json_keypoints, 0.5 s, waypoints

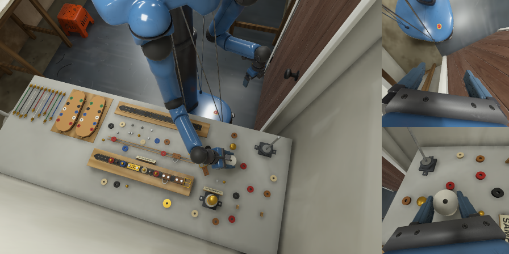R 525 -166 884, 40 60 -69, 83 -56 0, 55. L 237 238 876, 0 0 -100, 0 100 0, 94. Base. Camera 607 -420 1953, -30 18 -94, 59 80 -4
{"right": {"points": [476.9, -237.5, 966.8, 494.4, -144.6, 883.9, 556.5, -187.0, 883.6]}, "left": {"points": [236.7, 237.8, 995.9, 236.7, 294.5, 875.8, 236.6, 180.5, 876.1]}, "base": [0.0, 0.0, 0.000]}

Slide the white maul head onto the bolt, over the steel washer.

{"right": {"points": [507.8, -134.0, 1112.8, 529.2, -44.1, 1029.5, 583.4, -81.2, 1029.3]}, "left": {"points": [236.5, 238.0, 995.9, 236.6, 294.7, 875.8, 236.5, 180.7, 876.0]}}
